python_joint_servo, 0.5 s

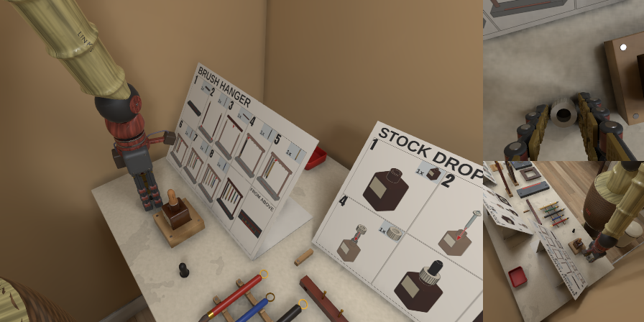R joints -43 21 43 96 0 20 -131, 383 329 24, -1 -1 -100, -11 -99 1, 36. Torso joints 260. Base. Camera 345 -218 598, 36 64 -68, 86 -51 -2
arm.servo_j([-0.751, 0.369, 0.755, 1.672, -0.002, 0.349, -2.284])
arm.gripper.move(0.036)
torso.move(0.260)
base.move(0.000, 0.000, 0.000)

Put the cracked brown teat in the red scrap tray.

arm.servo_j([-0.752, 0.371, 0.755, 1.670, -0.002, 0.349, -2.283])
arm.gripper.move(0.039)
